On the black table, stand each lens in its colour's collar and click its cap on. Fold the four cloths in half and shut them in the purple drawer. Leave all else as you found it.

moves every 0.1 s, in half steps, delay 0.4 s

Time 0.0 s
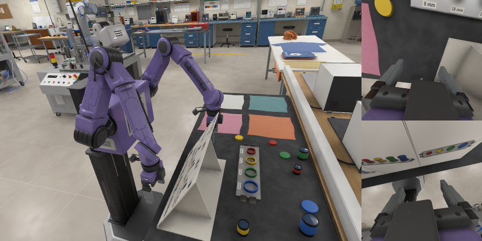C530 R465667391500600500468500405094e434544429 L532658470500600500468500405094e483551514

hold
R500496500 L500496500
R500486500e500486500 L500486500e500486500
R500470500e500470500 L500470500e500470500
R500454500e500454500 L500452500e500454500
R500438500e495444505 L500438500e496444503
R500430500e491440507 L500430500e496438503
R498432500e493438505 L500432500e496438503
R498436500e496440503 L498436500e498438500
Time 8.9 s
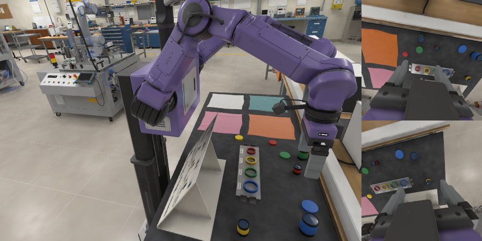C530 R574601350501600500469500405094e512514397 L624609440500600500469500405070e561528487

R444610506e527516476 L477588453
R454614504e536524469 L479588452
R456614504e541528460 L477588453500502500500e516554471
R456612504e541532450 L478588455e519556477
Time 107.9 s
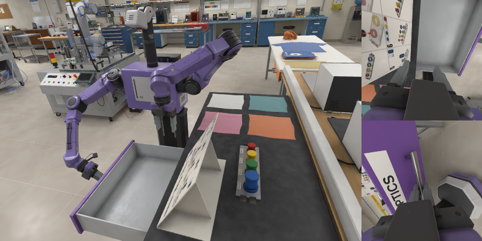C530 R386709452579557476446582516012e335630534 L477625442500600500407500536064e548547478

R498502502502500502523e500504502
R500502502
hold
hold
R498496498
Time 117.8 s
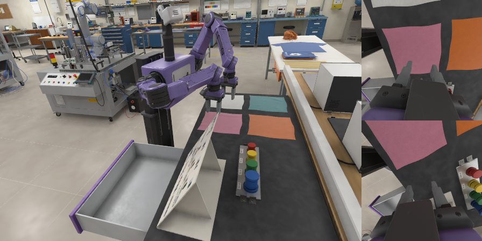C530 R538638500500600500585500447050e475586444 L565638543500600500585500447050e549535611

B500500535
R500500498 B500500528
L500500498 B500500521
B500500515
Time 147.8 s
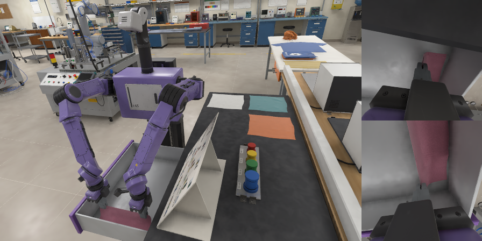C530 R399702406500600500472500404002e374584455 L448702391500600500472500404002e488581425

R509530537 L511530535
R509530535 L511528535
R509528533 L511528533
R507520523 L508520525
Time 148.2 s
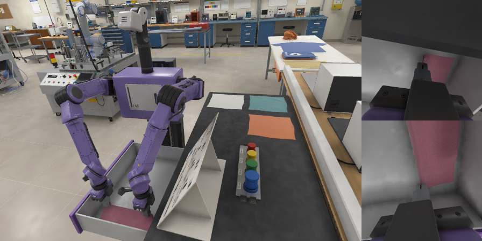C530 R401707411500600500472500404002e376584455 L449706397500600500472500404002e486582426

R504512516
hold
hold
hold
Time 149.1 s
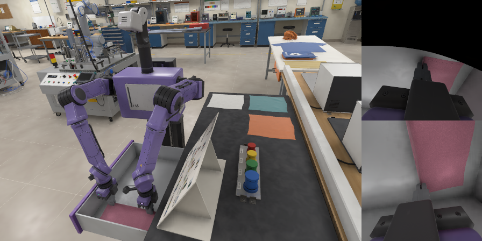C530 R403712418500600500471500404002e379585454 L451712403500600500472500404002e483583427

R501498506 L501500506
R504498516e500492502 L504498516
R508496525e502490502 L508498525
R510496531e505484503 L508496531
R511496533e512482502 L509496533
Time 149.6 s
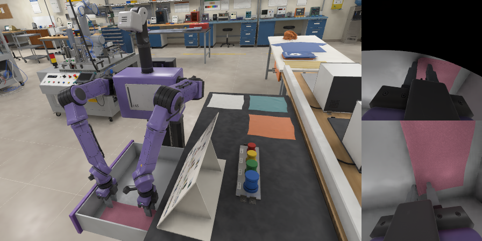C530 R403712417500600500471500404026e379585454 L451712403500600500472500404026e483583427

R511496533 L509496535
R508482531 L508480531
R508452527 L508452527e506450515
R506424525 L508424525e519430520
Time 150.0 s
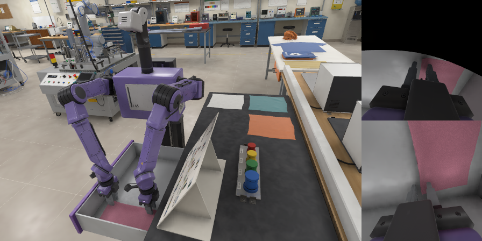C530 R404712421500600500472500404026e379584454 L452712407500600500472500404026e482581428

R507406523 L507406523e528416526
R507394523500500500524 L507396523500500500524e535410532
R507386523 L507386523e542406539
R507378523 L505378523e549402546
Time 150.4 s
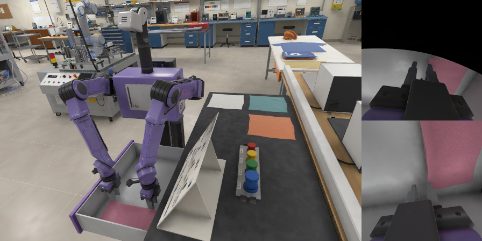C530 R405708425500600500471500404026e381580455 L454708411500600500472500404026e481577430

R508372525 L506372525e556404551
R508370525 L508370525e562408556
R508368525 L508368527e567416559
R508370525 L508370525e569424563
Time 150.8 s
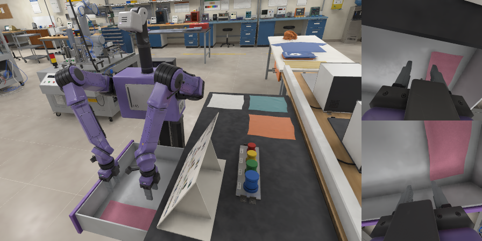C530 R406692429500600500471500404050e380566461 L455692414500600500472500404050e486564434

R507374523 L507372523e569432563
R505376523 L505376523e569442563
R507378521 L505378522e567448563
R507378521 L505380522e565456564
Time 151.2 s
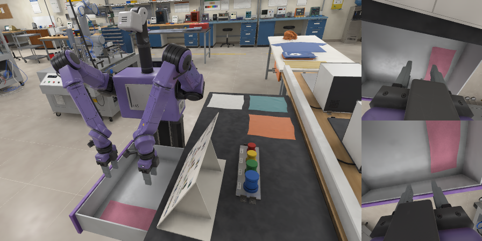C530 R407672432500600499471499404050e375553471 L456672418499600500472500404050e494549442

R507380521 L507378521e563462564
R507398519 L507398519e552472553
R504432514 L504432514e535484535
hold
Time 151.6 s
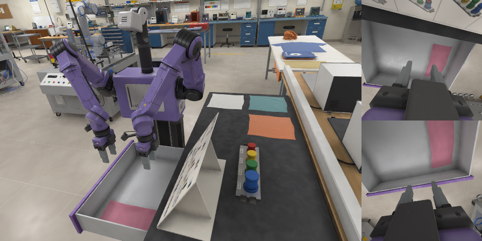C530 R408653436500600500471500404050e370543484 L457653422499600500472500404050e505539452

hold
hold
hold
hold
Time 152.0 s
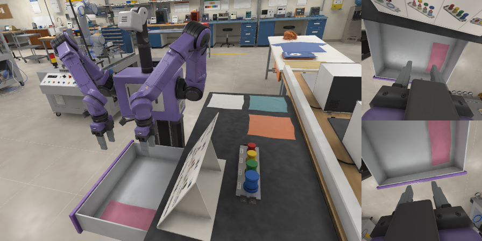C530 R409639439500600500472500404050e367538495 L458639425500600500472500404050e514534461

B497500500
B489500500
B478500500
B466500500
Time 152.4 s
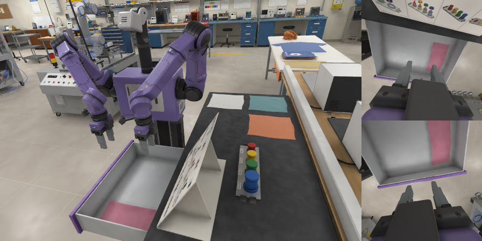C530 R409638439500600500471500404050e367538495 L458638424500600500472500404050e515534462

B455500500
B446500500
R501498504 B439500500
B434500500
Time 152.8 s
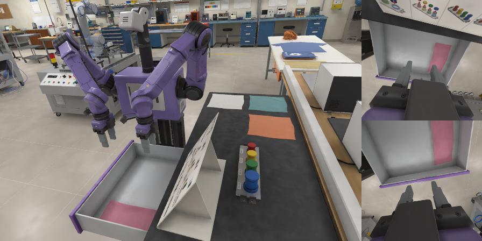C530 R410638443500600501471501404050e368538499 L459638429500600501472501404050e516534466

B431500501
B430500501
B431500500
B435500500
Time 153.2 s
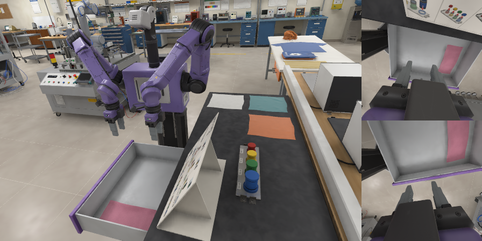C530 R416638466500600500471500404050e373538520 L465638452500600500472500404050e521534486

L500500498 B442500500
B450500500
B459500500
B469500500
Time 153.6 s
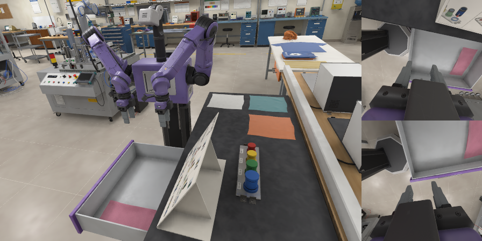C530 R424638494500600500472500404050e381538547 L473638480500600500472500404050e529534514

B481500500
B493500501
B500500504
B501500509
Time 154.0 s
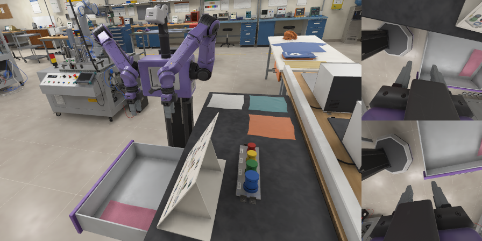C530 R429638513500600500472500404050e386538568 L478638499500600500472500404050e534534535

B500500516
B500500523
B500500529
R502500500 L502500500 B500500534
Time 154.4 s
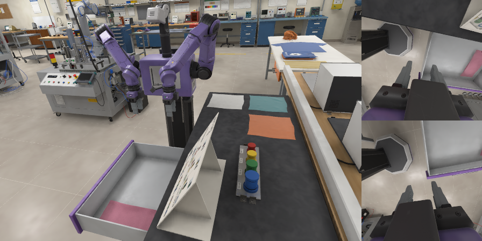C530 R430638516500600500472500404050e388538572 L479638502500600500473500404050e536534539

B500500540
B500500545
L502500502 B500500551
R502498502 B500500555
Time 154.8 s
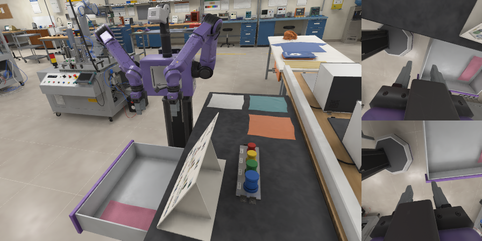C530 R436638513500600500479500402050e389538567 L486638502500600500479500402050e539534543

B500500560
B500500565
B500500570
R502500500 B500500573
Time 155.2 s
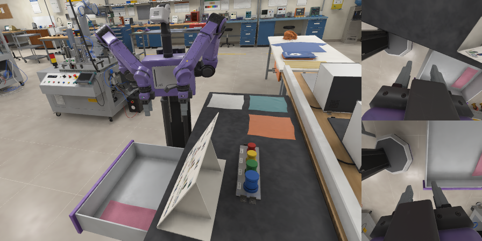C530 R449638508500600500492500400050e395538556 L499638504500600500492500400050e546534551

B500500576
B500500580
B500500583
B500500585
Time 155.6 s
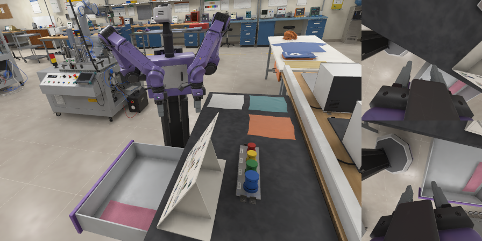C530 R467638504500600500511500401050e404538542 L517638510500600500511500401050e554534565

L502500502 B500500587
B500500588
R500500502500498500500 B500500590
B500500591
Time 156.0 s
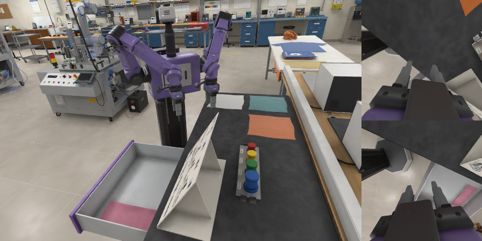C530 R490638505500600500533500406050e420538527 L537638522500600500534500406050e561534583

B500500591
R500500500500500500500 B500500590
B500500590
B500500590
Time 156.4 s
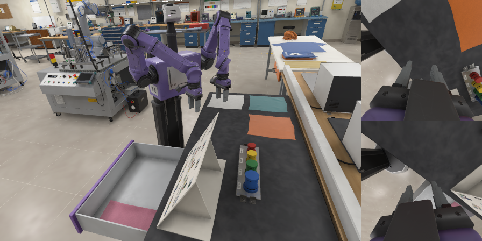C530 R514638511500600500556500417050e441538515 L556638540500600500556500417050e563534605

B500500588
B500500586
B500500583
B500500581
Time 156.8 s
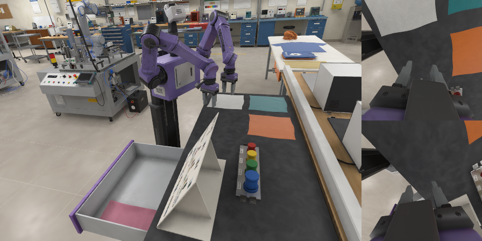C530 R536638524500600500576500435050e464538509 L569638562500600500576500435050e559534627

B500500578
B500500575
B500500570
L500498498 B500500566
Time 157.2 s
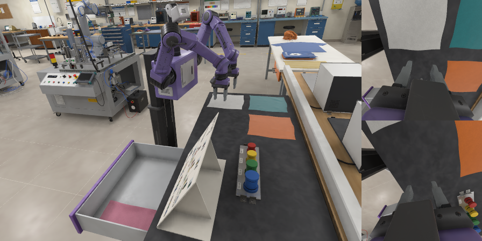C530 R554638541500600500589500455050e488538509 L576638586500600500589500455050e551534647

B500500562
B500500557
B500500552
R498498498 B500500547
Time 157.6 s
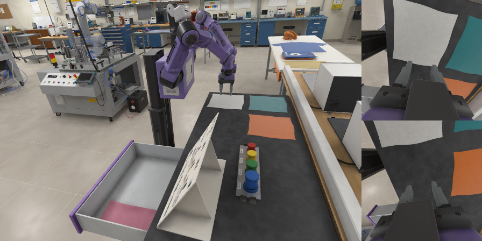C530 R565638558500600500597500475050e507538513 L577638607500600500597500475050e539534661

B500500542
B500500536
R500500498 L500500498 B500500530
B500500524
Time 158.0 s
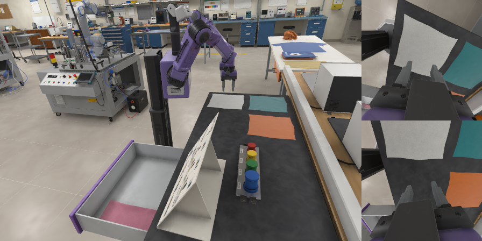C530 R571638573500600500600500491050e522538519 L575638623500600500600500491050e529534671

B500500517
R500500498 L500500498 B500500511
B500500505
L500500498
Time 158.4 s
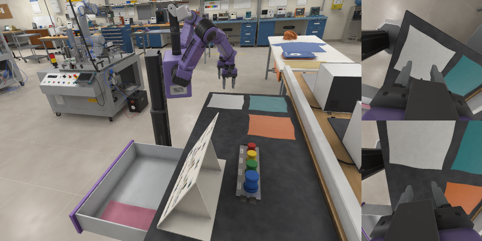C530 R573638582500600500600500501050e530538525 L573638633500600500600500501050e521534676

hold
hold
hold
R497518505500506500500 L508520503500506500500
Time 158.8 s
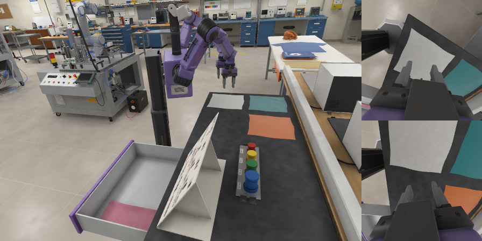C530 R573638585500600500600500504050e533538527 L572638635500600500600500503050e518534677

R495538509500512500500 L517538506500512500500
R491556511500518500500 L523556509500518500500
R494564513500520500500 L527564508500520500500
R492566513500522500500 L529566508500522500500
R492564513500522500500 L529564508500522500500e556534498
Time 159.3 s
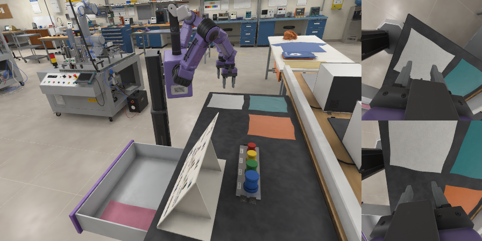C530 R573638584500600500600500503050e533538527 L572638635500600500600500503050e519534677

R490564514500522500500 L527564508500522498500e555536500
R490564514500522500500 L528564510500522498500e553538501
R490566514500522500500 L528566510500522498500e552538499
R492564513500522500500 L528566510500522500500e552540497
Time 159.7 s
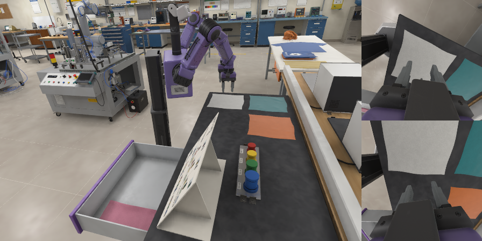C530 R572647586500600500600500493050e536539533 L576647636500600500600500493050e526537676

R492564513502522500500 L527566508500522500500e550542497
R492564513502520500500 L527566508500520500500e548544495
R493562509500516500500 L519562505e541540492
R495558507 L513558504500508498500e535534487
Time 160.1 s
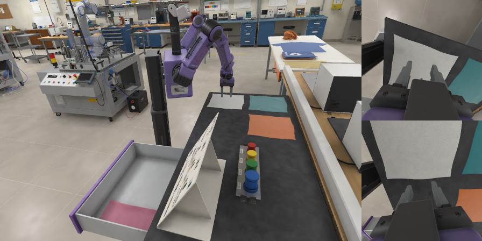C530 R571657588500600499598500482050e540541541 L580657638500600500598500481050e535543676

R498556502500504498500 L504556501e530530484
R498554500 L502554500e528528482
R500542500 L500542500e522522485
R500530500 L500530500e515516490
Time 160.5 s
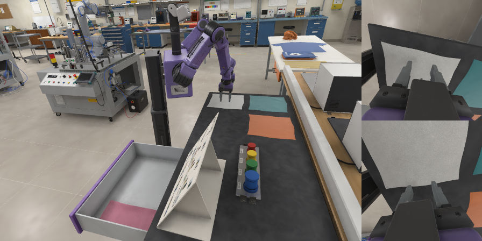C530 R570667590499600500596501471050e544544549 L584667639499600500596501471050e542549675

R500520500 L500520500
R500514500 L498514500
hold
R500506500
